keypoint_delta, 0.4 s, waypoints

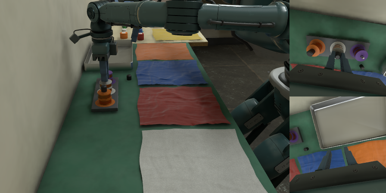R -49 336 1217, -26 97 -1, -5 0 100, 40. L -136 381 913, 0 100 -1, 4 1 100, 17. Base. Camera 449, -1 45 89, 100 1 0

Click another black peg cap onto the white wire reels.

R499501500500499500500499500 L499513500501500483503500517 B500500500
